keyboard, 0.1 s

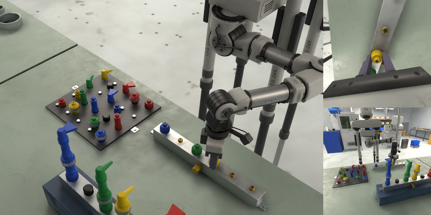R 159 915 766, 1 100 0, -24 0 -97, 31. Base. Camera 966, 0 67 74, 100 0 0

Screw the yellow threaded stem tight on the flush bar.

> z15
